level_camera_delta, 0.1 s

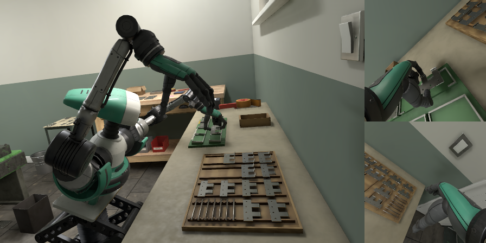R -8 130 625, -1 100 0, 98 1 -20, 96, tips 15 -12 123, 21 106 124, 4 106 125, -13 107 122, -28 104 102. L 120 399 1287, 3 100 4, -98 2 19, 26, tips 16 -19 107, 17 -75 107, 6 -44 65, -10 -41 58, -22 -41 52. Base. Camera 1304, -3 25 97, 99 13 0

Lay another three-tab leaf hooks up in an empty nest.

L510502551502499500485t500497499i501504499m500500500r500500500l501500500 B500500500
